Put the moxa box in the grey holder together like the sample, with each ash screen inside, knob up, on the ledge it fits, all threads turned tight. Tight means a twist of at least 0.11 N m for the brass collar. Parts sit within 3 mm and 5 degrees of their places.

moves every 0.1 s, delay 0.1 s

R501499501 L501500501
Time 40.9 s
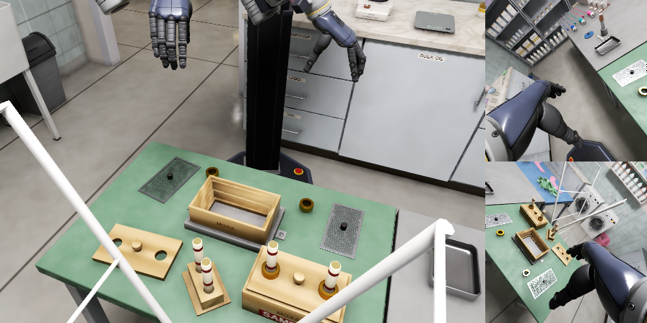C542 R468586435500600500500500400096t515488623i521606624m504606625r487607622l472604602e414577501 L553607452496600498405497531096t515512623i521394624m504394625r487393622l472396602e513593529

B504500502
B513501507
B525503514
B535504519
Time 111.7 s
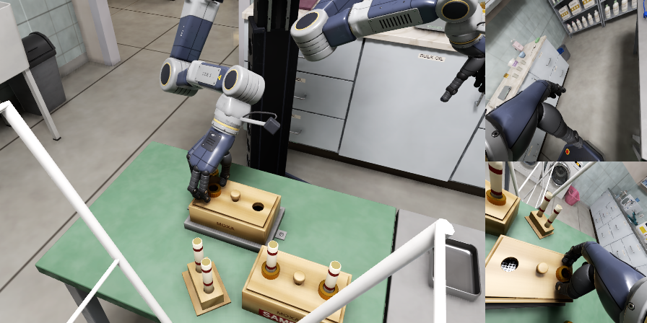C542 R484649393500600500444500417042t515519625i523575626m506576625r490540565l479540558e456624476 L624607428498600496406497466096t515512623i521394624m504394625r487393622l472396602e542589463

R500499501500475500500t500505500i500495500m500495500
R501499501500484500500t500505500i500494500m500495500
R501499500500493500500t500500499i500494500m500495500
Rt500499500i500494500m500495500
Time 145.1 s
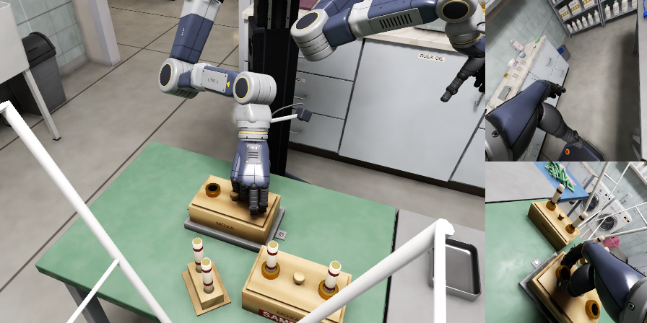C542 R509648384501600500486500401027t516526624i524567625m506567625r490540558l479540552e459620466 L624607428498600496406497466096t515512623i521394624m504394625r487393622l472396602e542589463

R500499501500549501500r500501499l500501499
R500499501500548500500t500516496i499492498m500491497e532485470
R500499501500539500500t500507498i500497499m500496499
R500499502500527500500t500499500i500501500m500501500r500499500l500499501
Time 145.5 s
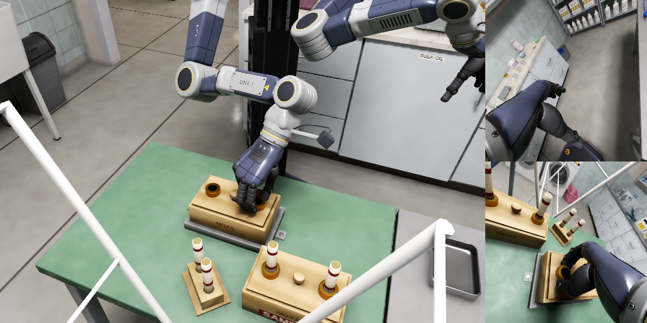C542 R509648384500600500424500435027t515525624i524567625m506567625r490541557l478541551e472617455 L625607428498600496406497466096t515512623i521394624m504394625r487393622l472396602e542589463

R500499502500514500500t501498500i500502500m500502500
Rt501497500i500504500m500503500
Rt500497500i500504500m500504500
Rt500495500i500505500m500506500r500500502l500500502
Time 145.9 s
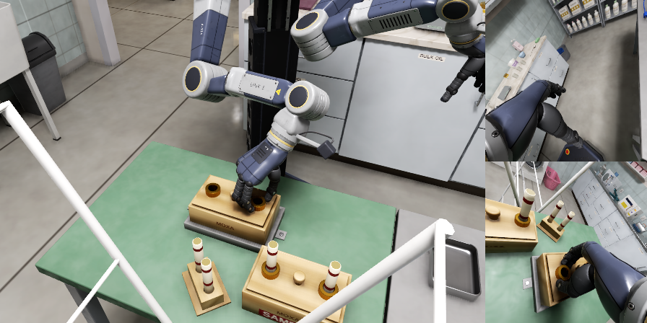C542 R509648384500600500414500450034t516522624i524571625m506571626r490540557l478540552e477614452 L624607428498600496406497466096t515512623i521394624m504394625r487393622l472396602e542589463

Rt499497500r500501505l500500503
R500500501500495500500r500500505l501499503
R500500501500487500500l501498503
R500499501500473500500r500500502l501498503
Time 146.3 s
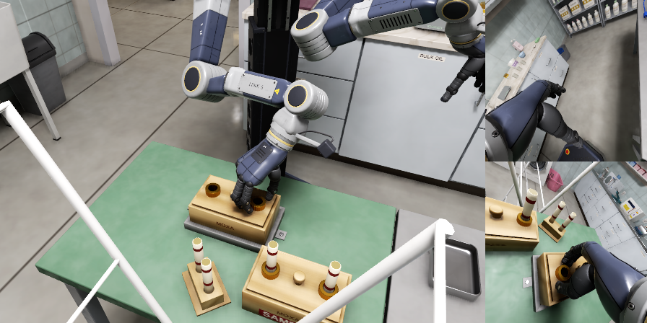C542 R509648384500600500419500442041t515519624i524574625m506575626r491540562l479539556e475615453 L625607428498600496406497466096t515512623i521394624m504394625r487393622l472396602e542589463

R499499501500460500500r500500502e471511520
R499500501500453500500l500500502
R500500501500451500500r499500502
R501499501500450500500r499500502e472504523
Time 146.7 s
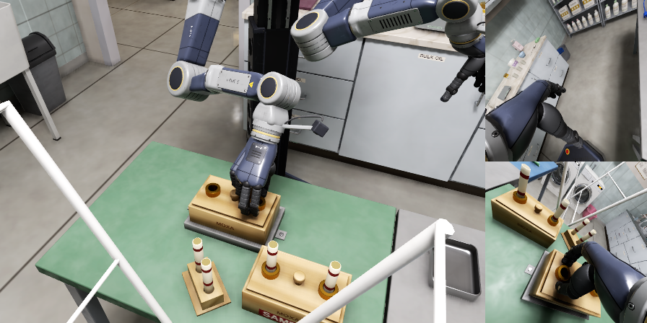C542 R508648384500600501472501404041t515519624i524574625m506575626r490540564l479538558e463620463 L624607428498600496406497466096t515512623i521394624m504394625r487393622l472396602e542589462

R501499501500450499500l500501501
R500499501500451499500e472494508
R500499501499451499500
R500499501500451499500
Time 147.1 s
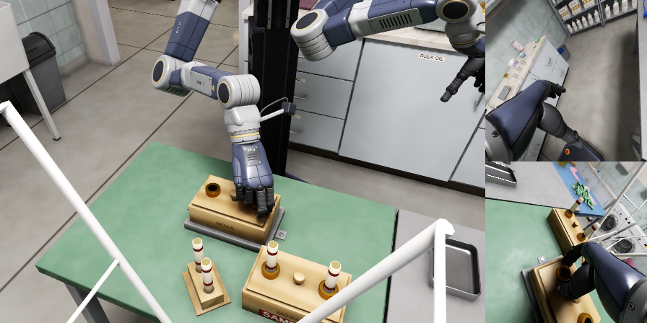C542 R509648384499600500544501410041t515519624i524574625m506575626r490540566l478539559e451618467 L624607428498600496406497466096t515512623i521394624m504394625r487393622l472396602e542589462

R500499501500451499500
R500499500500451499500
R500499500500451499500t500502500i500499500m500498500
R501498501500459499500t500505500i500495500m500494500
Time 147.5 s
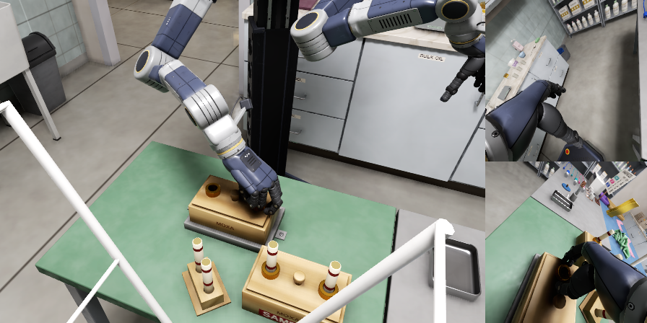C542 R508649384499600500589501455041t515519624i524574625m506575626r490540566l478539559e446611461 L624607428498600496406497466096t515512623i521394624m504394625r487393622l472396602e542589462

R501498501500472499500
R501499501500485500500t500504500i500495500m500494500
Rt500504500i500495500m500494500
R501498501500499500500t500501500i500495500m500494500
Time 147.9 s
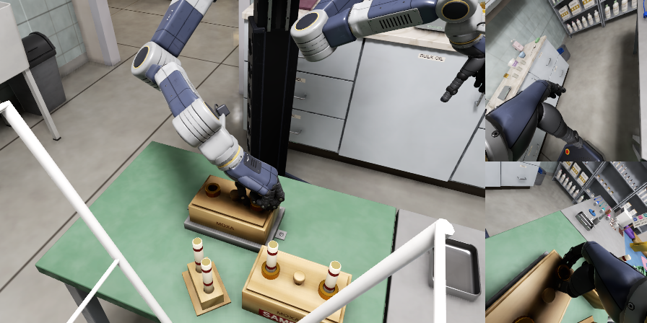C542 R508648384500600500599500490030t515523624i524568625m506568626r490540566l478539559e448604452 L624607428498600496406497466096t515512623i521394624m504394625r487393622l472396602e542589463

Rt500499500i500495500m500499499
R500500501500506500500t500506499i499498499m500496498
R500500501500514500500t501515497i499496499m500494497r500500498l501500498e495505509
R499500502500527500500t502522494i498493497m500490496r500500497
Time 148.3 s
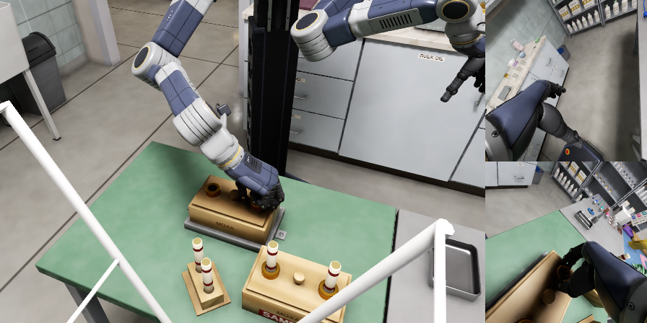C542 R509648384500600500598500480028t515524624i524567625m506567625r490540565l478539559e447605453 L624607428498600496406497466096t515512623i521394624m504394625r487393622l472396602e542589463

R500500502500540501500i499492497l501500497
R501499502500547500500t502520494i499490497m499489496r500500497
R501499502500549500500m499488496r500500497l501500498
R501499501500549500500l500500498
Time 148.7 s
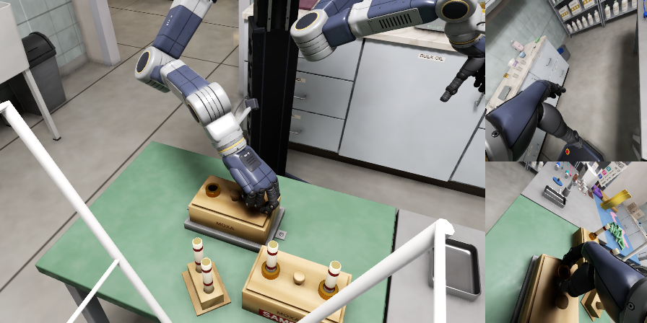C542 R508649384500600501566500425026t515526624i524567625m506567625r490540562l479539556e447614465 L624607428498600496406497466096t515512623i521394624m504394625r487393622l472396602e542589463

R501499501500550501500r500501497l500500498
R501499501500550501500e524511499
R501499501500550501500r500501497l500501498
R501499501500550501500
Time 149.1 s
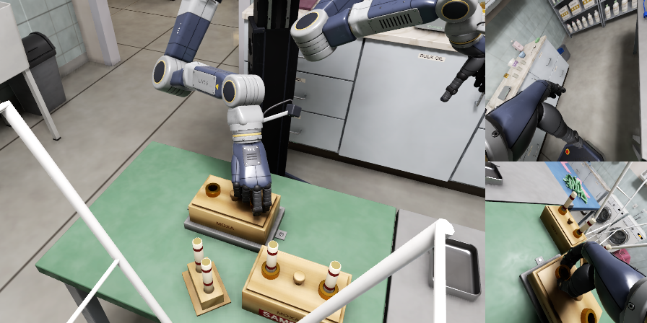C542 R508649384501600501507501400026t515526624i524566625m506566625r490541559l479539554e455619467 L624607428498600496406497466096t515512623i521394624m504394625r487393622l472396602e542589463

R501499501500550501500e529494475
R500499501500550501500t503520495r500501498l500501498
R500498501500549501500t503518495i498491498m500491497r500501499
R501498501500540501500t501508498i499496499m500496499l500500499
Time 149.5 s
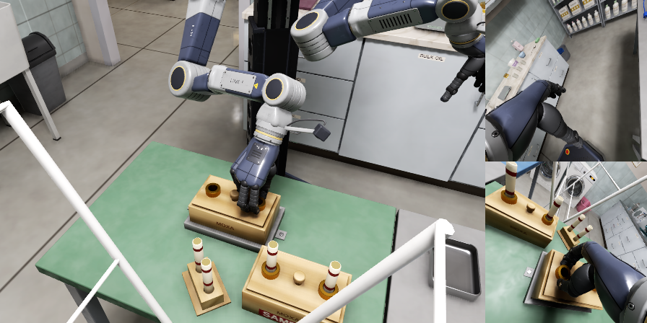C542 R508649384501600500437501422026t515525624i524566625m506566625r490542557l478541552e467618458 L624607428498600496406497466096t515512623i521394624m504394625r487393622l472396602e542589463

R501499502500528501500t499500500i500501500m500501500r500499501l500499501
R500499502500515501500t500498500i500502500m500502500
Rt500497500i500503500m500503500
Rt500497500i500504500m500504500
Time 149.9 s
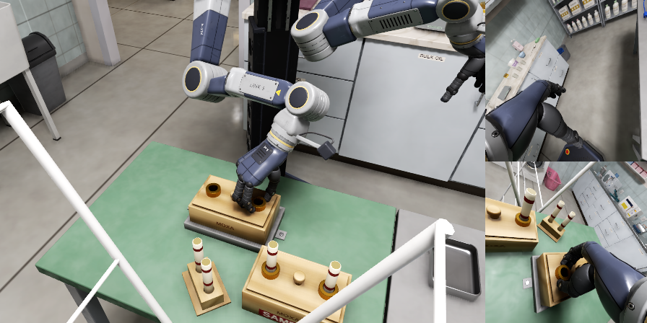C542 R509648384500600500414500449031t514523624i524569625m506569626r490541557l478540552e477614452 L625607428498600496406497466096t515512623i521394624m504394625r487393622l472396602e542589463

R500499501t500495500i500506500m500506500r500500502l501500502
Rt500497500r500499504l501498503
Rl501499505
R500500501500497500500t501499500m501501500
